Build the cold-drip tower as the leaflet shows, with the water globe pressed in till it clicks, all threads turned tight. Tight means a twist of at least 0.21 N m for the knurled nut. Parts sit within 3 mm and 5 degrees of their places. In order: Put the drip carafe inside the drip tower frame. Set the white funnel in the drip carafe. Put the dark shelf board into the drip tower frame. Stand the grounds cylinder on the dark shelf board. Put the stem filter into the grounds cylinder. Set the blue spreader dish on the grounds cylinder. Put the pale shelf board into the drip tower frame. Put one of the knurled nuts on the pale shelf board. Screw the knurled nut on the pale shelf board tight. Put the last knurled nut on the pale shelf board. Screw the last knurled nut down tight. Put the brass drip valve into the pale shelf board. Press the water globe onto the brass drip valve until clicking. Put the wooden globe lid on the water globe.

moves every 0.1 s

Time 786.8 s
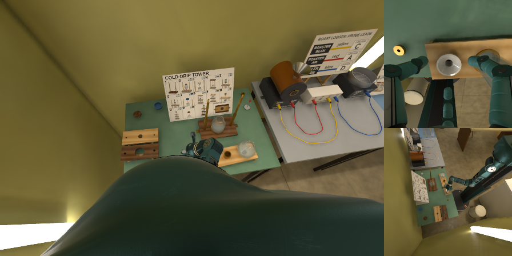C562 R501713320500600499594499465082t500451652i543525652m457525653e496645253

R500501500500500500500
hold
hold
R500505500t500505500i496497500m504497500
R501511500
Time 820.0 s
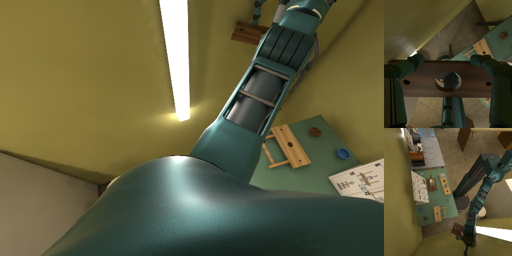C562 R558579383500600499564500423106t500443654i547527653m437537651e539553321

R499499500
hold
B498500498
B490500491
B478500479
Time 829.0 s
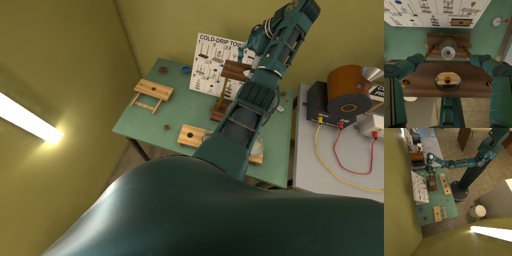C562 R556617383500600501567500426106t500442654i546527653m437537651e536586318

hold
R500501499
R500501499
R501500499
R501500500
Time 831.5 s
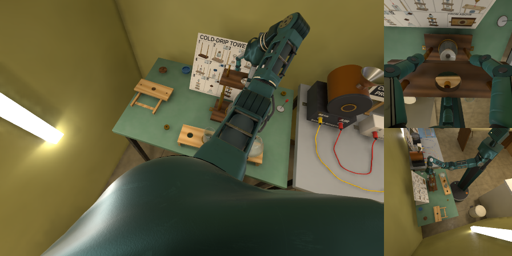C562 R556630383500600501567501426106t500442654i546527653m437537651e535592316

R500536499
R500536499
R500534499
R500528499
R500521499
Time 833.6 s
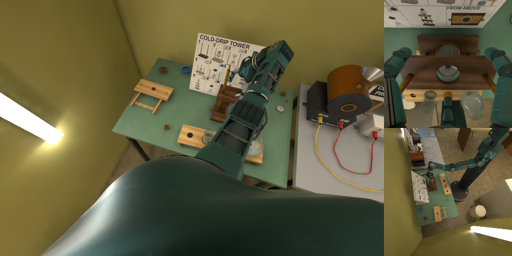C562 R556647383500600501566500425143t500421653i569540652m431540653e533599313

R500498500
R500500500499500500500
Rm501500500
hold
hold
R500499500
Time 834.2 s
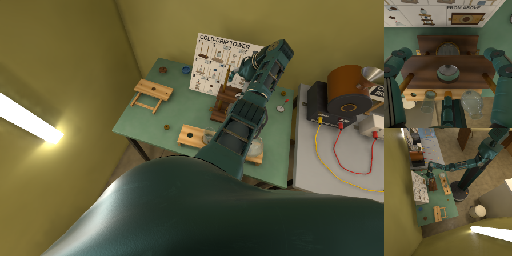C562 R556647383500600500566500425141t500421652i568539652m432539653e533598314

R500494500501500500500t500505500i495497500m504498500
R500485500502500499500t500511500i490494500m509495500
R499473499504499498500t500511500i489494500m510494500
R498460498506499498500t500508500i490494500m509495500
R497452495508499498500t500505500i495497500m509495500
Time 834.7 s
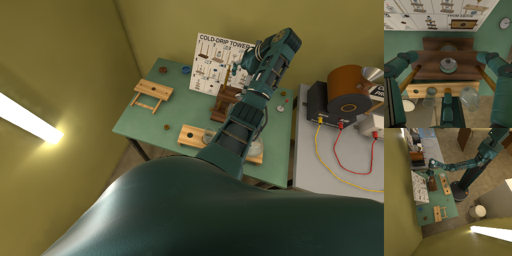C562 R555633382503600508567504426115t500433653i556532652m443533653e533600313

R496449492509498499500t500505500i495497500m504498500
R493450488510498500500t500506500i496498500m504498500
R489453483512498501500t500497500i496498500m503498500
R482465474513497503500t500503501i489494500m511494500
R476484464513497505500t500501500i499500500m501499500
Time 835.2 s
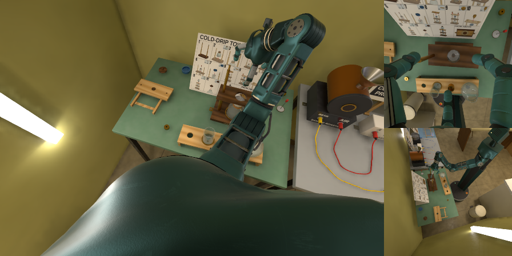C562 R549610373501595530569521431099t500437653i548527652m452528653e535605308

R472503460512498507500t500504500i498499500m502499500
R470516460510500509500t500503499i505503500m496502500
R469523463508502510500i503502500
R468528467505504511500
R469532470503506512500
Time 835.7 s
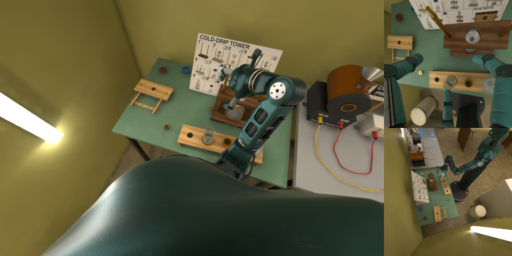C562 R532620353487588546561543434101t500441652i551529652m449529653e527628288

R469535473501508512500
R471538475500509511500
R473539478500508511500
R477540481499507510500
R482541485499506507500
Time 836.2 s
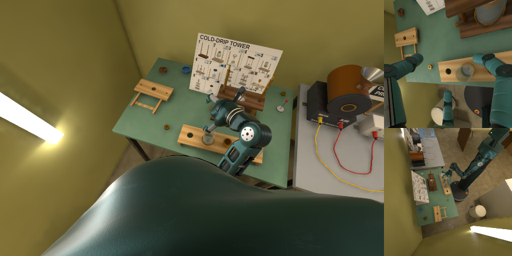C562 R518641341478584549541553426101t500441652i551530652m449529653e507642263

R487537489499504505500
R493529494499502503500
R498518498500501501500
hold
R500501500
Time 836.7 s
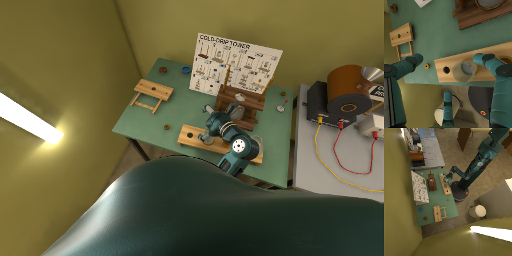C562 R515651339476584549537555425101t500441652i551530652m449529653e498644253

hold
hold
R500508499t500506500i495497500m504498500
R501516498t500511500i490494500m509495500
R501521499t500511500i490494500m510494500
R500522500t500511500i490494500m510494500
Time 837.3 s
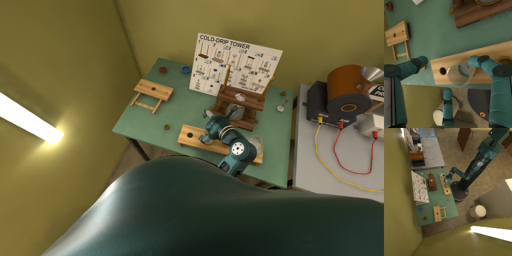C562 R515657338476584549537555425084t500450652i543525652m456525653e496645251

R499519499t500511500i490494500m510494500
R500513500t500511500i490494500m511494500
R501507500t500511500i490494500m511494500
Rt500503500i496498499m504498499
R500500500t500504499i493496498m507496498
Rt500505498i489494496m512493496
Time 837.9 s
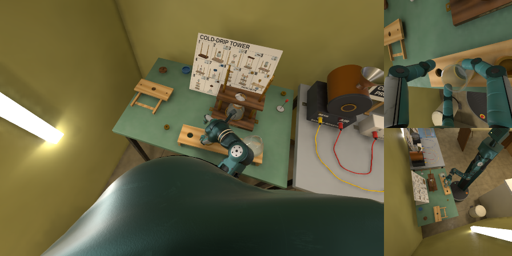C562 R515663338476584549537554425057t500465652i533519652m467519653e494645249

Rt500507498i488493496m513493496
hold
Rt500502499
hold
R500499500
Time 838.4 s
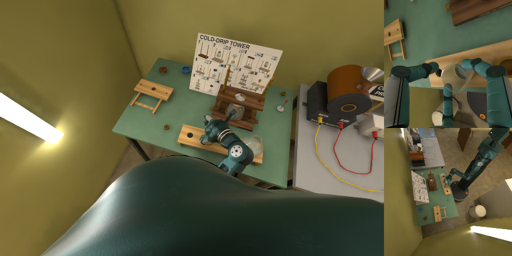C562 R515663338476584549537554425052t500472650i532518652m468519652e494645249

R500491500
R500482500
R500474500
R501468500
R503460503500501500500
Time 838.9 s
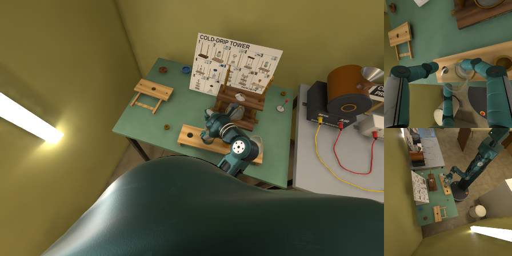C562 R515651338476584549537554425052t500472650i532518652m468519652e497645252

R507454507500503500500
R512454513500505500500
R517457518500506500500
R523464524500508500500
R528470529500510500500
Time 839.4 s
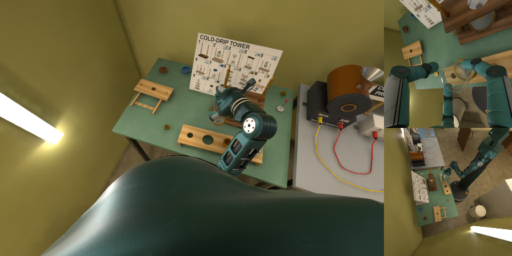C562 R525628348482584551528554421052t500472650i532518652m468519652e511640269

R531477533500511500500
R532481535500511500500
R533487535500512500500
R534491536501513500500
R533497537501513499500
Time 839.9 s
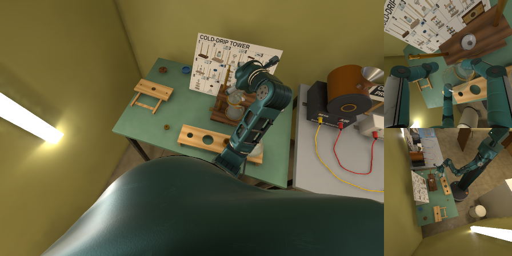C562 R543620368493584554509554416052t500472650i532518652m468519652e521631285

R532503537501513499500
R528510532500512499500
R522515525500511499500
R513517514501507499500
R504516505501503499500
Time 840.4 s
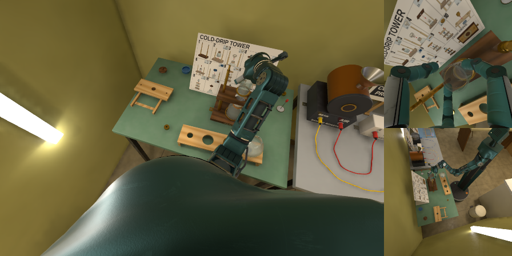C562 R555627381503584554495554416052t500472650i532518652m468519652e523627291

R500511500
hold
hold
hold
R500500499
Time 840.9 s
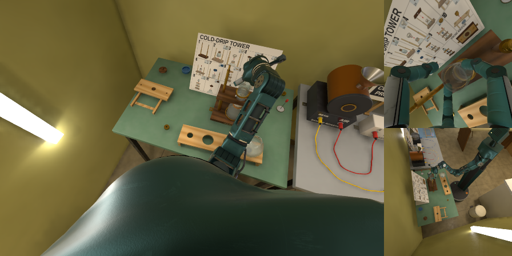C562 R555629381504584554495554416052t500472650i532518652m468519652e522628290

R500501499
R499503499499500501500
R499504499
R500504500
R500504500
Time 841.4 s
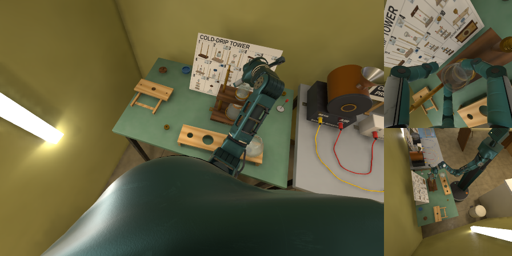C562 R554631381503584554494554416052t500472650i532518652m468519652e521629290

R500504500
R500504500
R500504500
R500505499
R500505499
